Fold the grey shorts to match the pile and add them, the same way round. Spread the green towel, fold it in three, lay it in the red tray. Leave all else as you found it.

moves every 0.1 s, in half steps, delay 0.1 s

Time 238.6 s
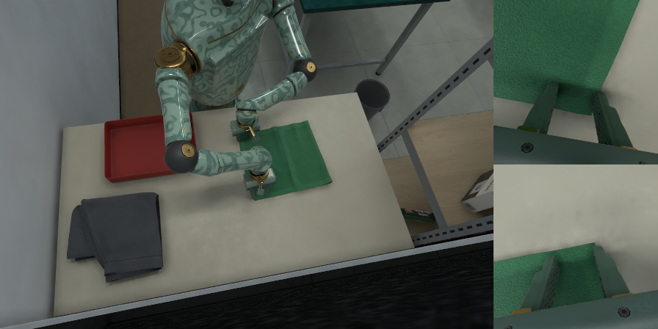C568 R532782328509594467403500475040e469690329 L516782392500600499403499475040e573726438

R504502501500500500496 L507504502
R504502501 L507504502502500499496
R504502501500500500496 L507504502
R504502501 L507504502500500500496
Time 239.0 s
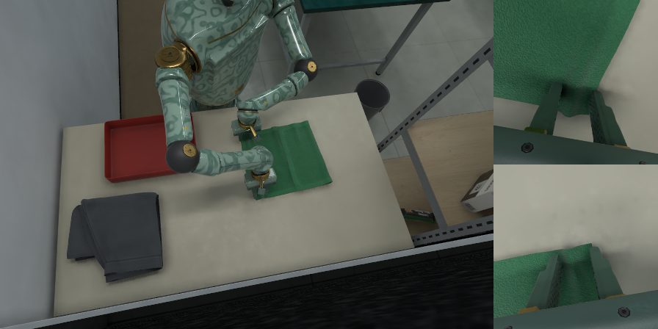C568 R534782328509594467403500475028e470690330 L517782393499600500403499475032e573726439

R504502501500500500496
R505502503 L507504502500500500496
R505502503500500500496
R504504501 L507504502499500498496
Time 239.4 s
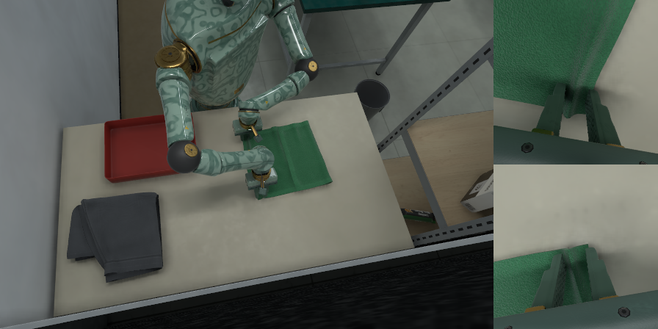C568 R534782329509594467403500475024e471690330 L518782393499600499403499475024e574726439

R504502501500500500496
R504502501 L507504502502500499496
R504502501502500501496
R507502502 L507502502500500500496
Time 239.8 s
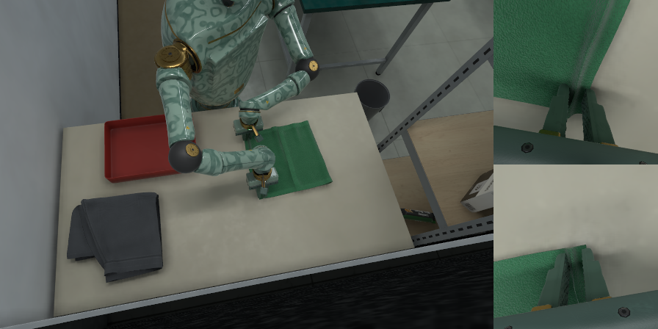C568 R535782329509594467403500475016e472690330 L519782393500600500403500475016e575726439

R507500502500500500497 L509502502
L507502502500500500497
R502500501500500500497
L500502500500500500497
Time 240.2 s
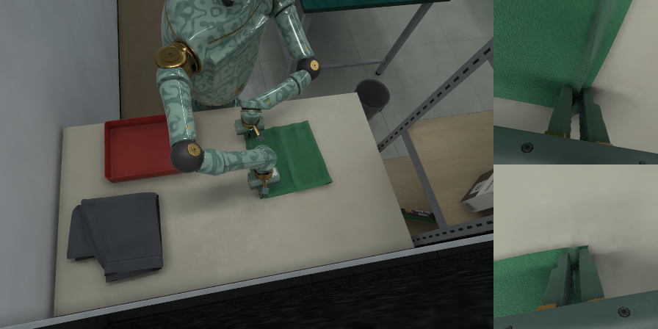C568 R536781329509594467403500475010e473690330 L520782393500600499403499475010e576726440

R500502500500500500497
L500502500500500500497
hold
hold
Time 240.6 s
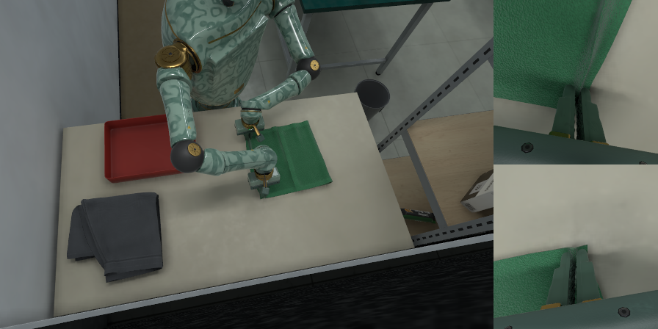C568 R537782329509594467403500475005e473690330 L521782393500600499403499475005e576726440

R502492501 L502494501e501502502
R505484503500500500506 L507484502e506496500
R509478502 L509480504500500500506e510490499
R509478502 L507478504e510486497
R509476502 L507478502
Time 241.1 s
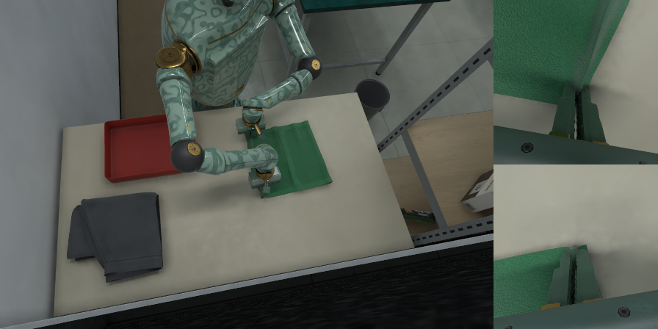C568 R537779329508594467403500475005e474689330 L522779394499600499403499475005e577725440

R507478502 L507478502
R507478502 L509478502
R507478502 L507480502
R505486503 L504488501
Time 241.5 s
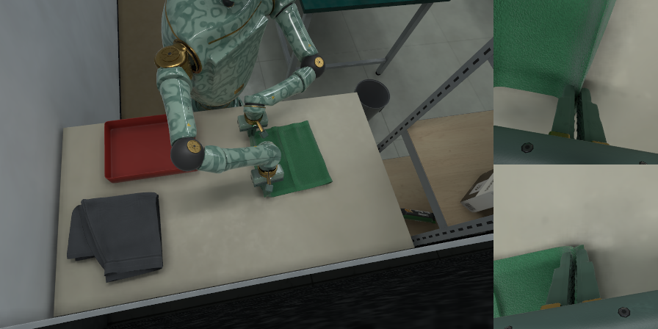C568 R539774330508594467403500475005e474686330 L523775394500600499403499476005e579722440

hold
hold
hold
R507482502 L505482503
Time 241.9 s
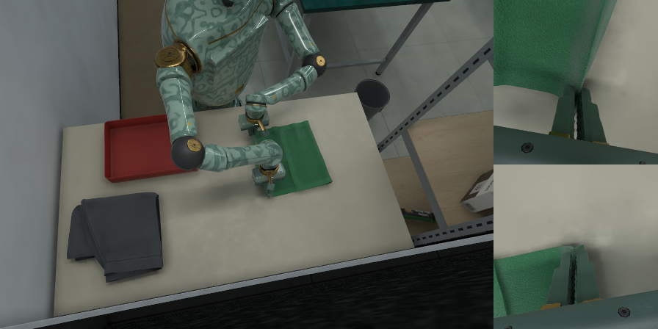C568 R540773330508594467403500475005e474685331 L524773394500600500403499475005e580720440

R514464505 L514464505
R520458505 L520458507
R522462507 L522462507
R526464506 L526466506
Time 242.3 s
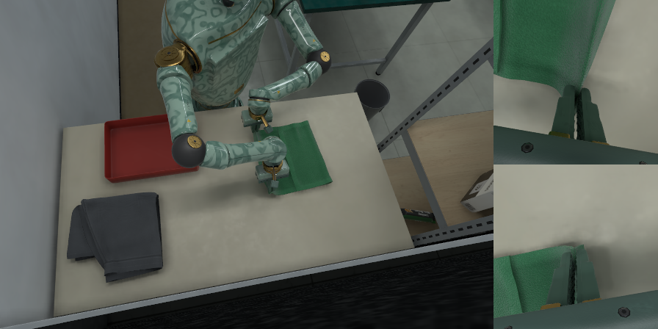C568 R542767331509594467403500475005e475682331 L527767395499600499403499476005e583716440

R529466507 L529468507502498499500e521480511
R531468508 L532470510
R536470511 L535470509
R540474510 L542472512
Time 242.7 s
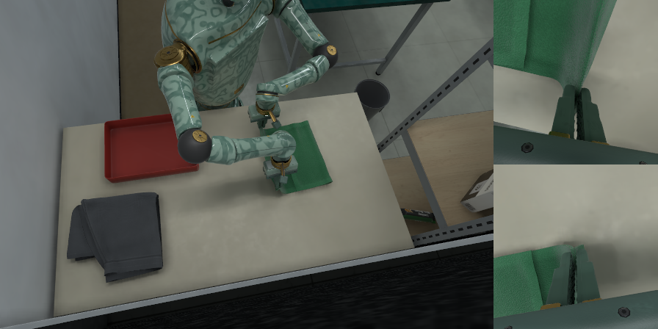C568 R549759332508594467403500475005e480679333 L534760397500600500403500475005e588711443

R544476511 L545476513
R547480513 L547480513
R549486512 L547488513
R551496514 L551496514e528506536
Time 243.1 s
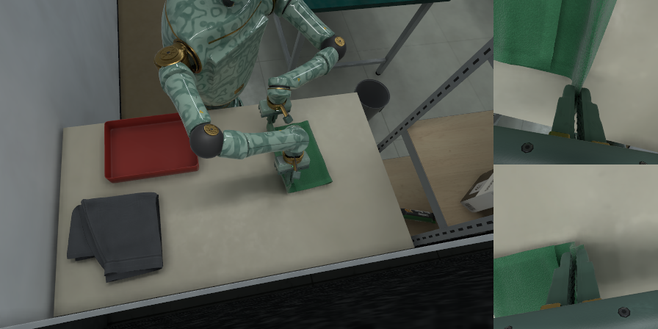C568 R559755335508594467403500475005e488677336 L543755399500600500403500475005e595707448

R553504515 L553504513
R557510514 L557510514
R557514514 L557516514
R553516513 L553518515
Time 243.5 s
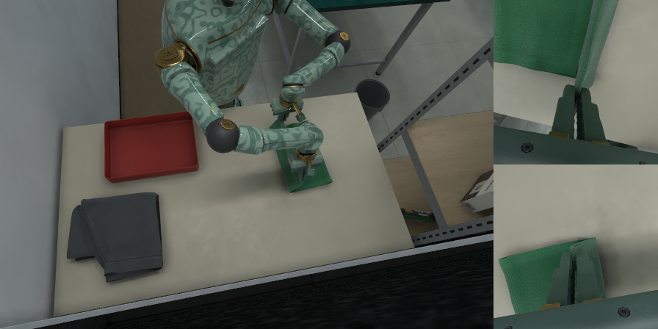C568 R571756338508594467403500475005e498679341 L555756402500600500403500475005e600709456

R547516513 L547518513
R540518510 L538518511
R535520507 L534520510
R531522508 L531524508e505526526
